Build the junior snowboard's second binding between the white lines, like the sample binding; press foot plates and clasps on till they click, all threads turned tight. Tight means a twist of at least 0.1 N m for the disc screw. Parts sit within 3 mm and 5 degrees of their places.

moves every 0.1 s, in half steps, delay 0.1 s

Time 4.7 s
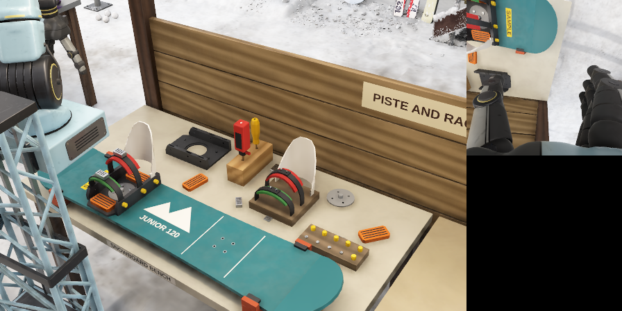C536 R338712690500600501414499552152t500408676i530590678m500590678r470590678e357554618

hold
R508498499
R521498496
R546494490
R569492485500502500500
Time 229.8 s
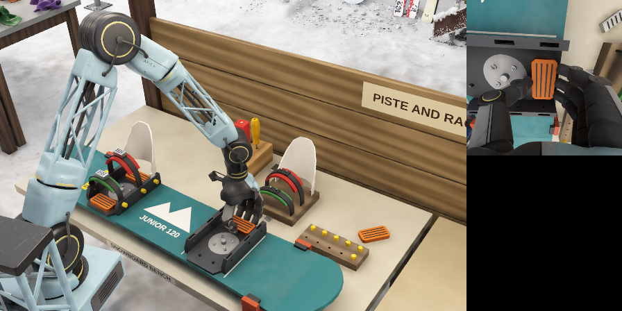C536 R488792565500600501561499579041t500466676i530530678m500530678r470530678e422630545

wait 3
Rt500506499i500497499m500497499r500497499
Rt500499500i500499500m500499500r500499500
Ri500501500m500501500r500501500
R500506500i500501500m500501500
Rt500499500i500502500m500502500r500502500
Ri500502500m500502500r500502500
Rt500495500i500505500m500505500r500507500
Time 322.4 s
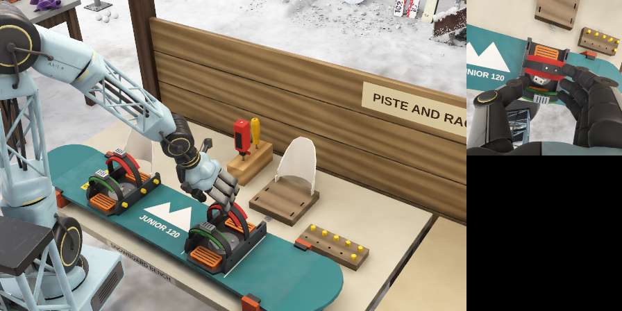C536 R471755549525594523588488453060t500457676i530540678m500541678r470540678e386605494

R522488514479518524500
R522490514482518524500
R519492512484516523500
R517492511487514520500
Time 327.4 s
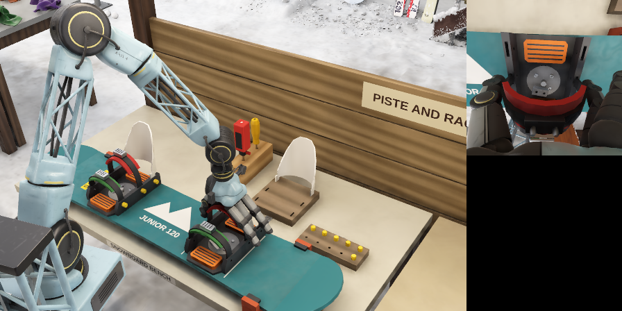C536 R479783554501600501579500439152t500412676i530624657m500586678r470625657e407624543

Rt500504500m500496500
Rm500496500
Rt500503500m500496500
Rt500503500m500496500
Rt500505502i500499501m500489503r500499501
Rt500522505i500495504m500463504r500496504
Rt500539505i500493506m500438499r500493506
Rt500545503i500493506m500431495r500493506
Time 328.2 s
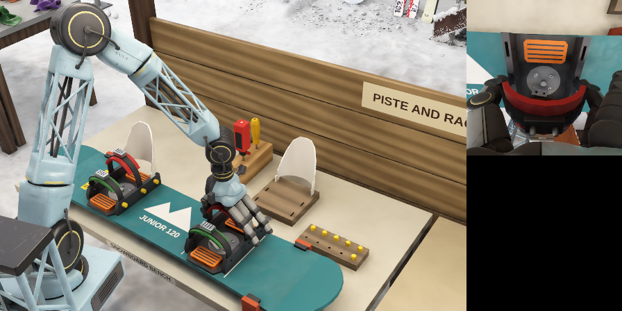C536 R479783554501600501579500439140t500417676i530624657m500580679r470624657e407624543

Rt500545502i500492506m500430494r500492506
Ri500492506r500492506
Ri500492506r500492506
Ri500492505r500492505
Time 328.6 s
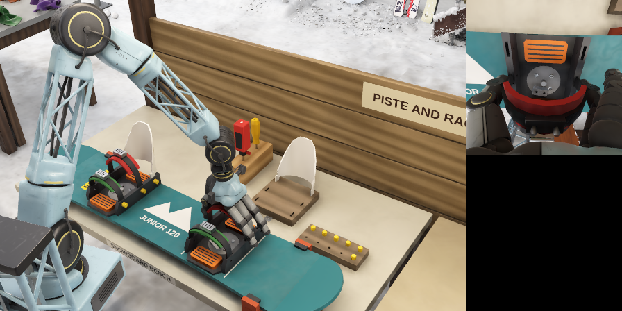C536 R479783554501600501579500439136t500420677i530614666m500579679r470615665e407624543

Ri500492505r500492505
Ri500494504r500492505
R500496500i500493504r500492505
R500490500i500495503r500492504
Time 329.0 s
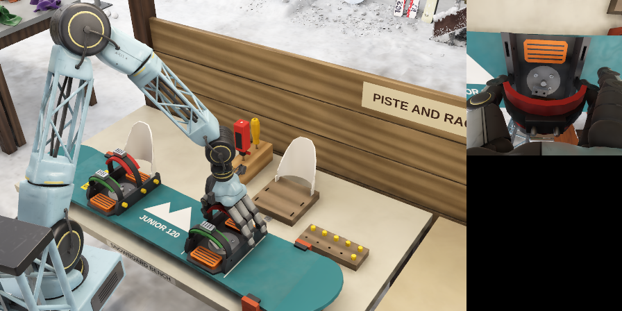C536 R479783554502600501579499439136t500420677i530605672m500579679r470605671e407624543

R500482500i500498501
R500476500i500498501m500429494
R505466506r500496501
R513458515
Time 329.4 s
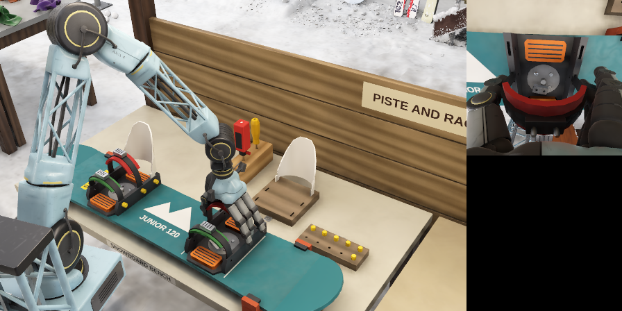C536 R479780554501600501579500439136t500419676i530601674m500578679r470597675e405622541

R530458536
R546466556
R564482577499500502500
R576496592
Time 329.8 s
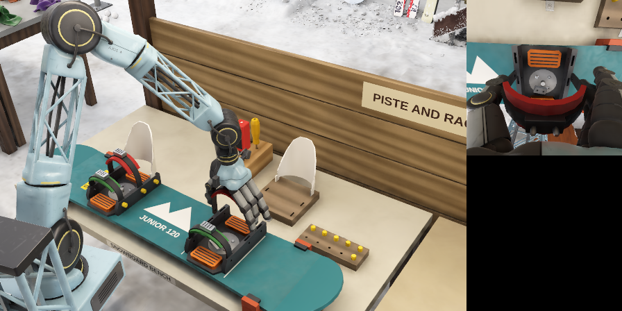C536 R484772561501600501579500439136t500419677i530600675m500579679r470594676e403622542

R584514601
R586528602
R587540600e558582578
R586544602
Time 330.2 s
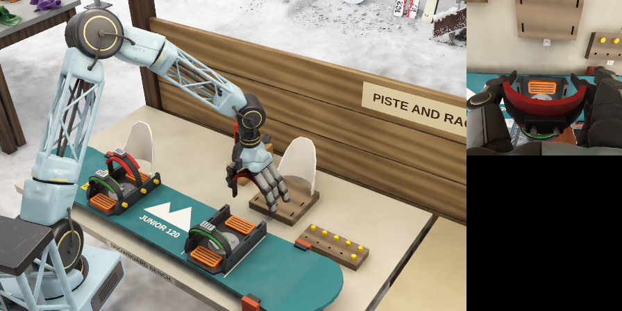C536 R500774580500600500579500439136t500419677i530600675m500579679r470594676e412634556

R581546598500500500500
R576544592
R565542573
R550536556
